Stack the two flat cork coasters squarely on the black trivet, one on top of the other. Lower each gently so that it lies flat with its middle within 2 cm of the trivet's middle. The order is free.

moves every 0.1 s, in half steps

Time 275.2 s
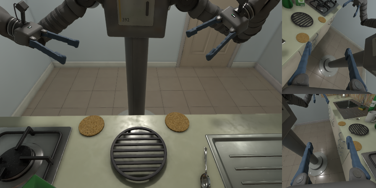C542 R436572386590543496498495400124e359590455 L554567391421559482462476589124e637580461

R500500500500500500483 L500500500500500500483
R502502496500502500500 L498504496
R505506487500504502500 L495508489
R511514475502510502500 L489518475
R518522460502516504500 L485526459500498500500
R522532447505524506500 L480536444498494498500
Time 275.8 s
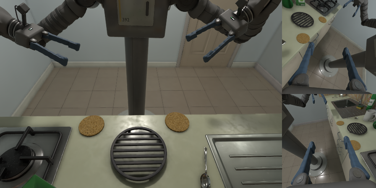C542 R437574382589544493494496400107e359591454 L552569388421559482462475589107e637579459

R527538435505530507500 L474544434498488496500
R530544428507536509500 L472552427497482494500
R532548424507540511500e528526477 L471556425495474493500
R532550424507544511500e530528477 L471558423493468491500
R530552424508546513500e530528477 L473560423493462489500
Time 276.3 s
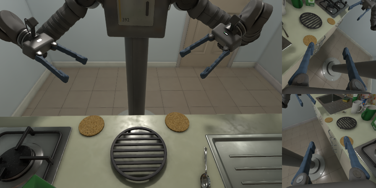C542 R443583368582551475471500404107e364596449 L547579374426561471450479584107e635581453

R528552424508546513500 L473562423492458487500e474534469
R528554424508546513500 L475562424492456487500e470536465
R528556426507546511500 L475562426490454485500e465538462
R528556426507544511500 L476564428490454485500
R526560431507542511500 L476564428490456487500
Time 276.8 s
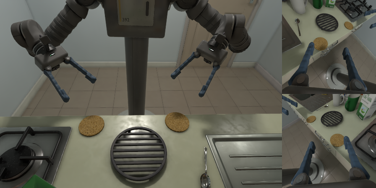C542 R449594353566560454442501418107e371600443 L542592359445566449426489566107e629588445

R526560431505538509500 L478566430492458487500
R525558437505532509500 L479564436493462489500
R522552443505526507500 L479558442493466489500e472504451
R517544456503518506500 L476546452493474491500e510442443
R514534468 L484534466495480494500e539384439
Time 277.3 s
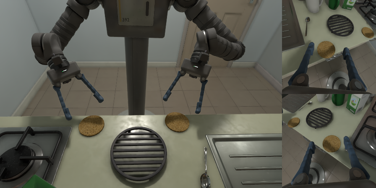C542 R454605340551565444426500432107e379604436 L537605346465567434411498546107e622591435

R508522481500506502500 L498524480498488496500e545382455
L507516491e532420476
R502504496
hold
hold
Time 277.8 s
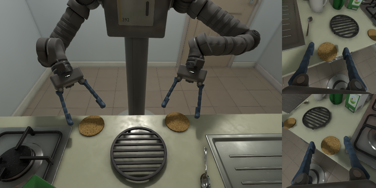C542 R455608338549566443425500434107e381605435 L537608343470567432409500541107e628576429

hold
R504514496 L497514492502502500500
R509530489 L494530487504504500500
R513546486 L492546483508508497500
R513552486e525526511 L492552485508508497500
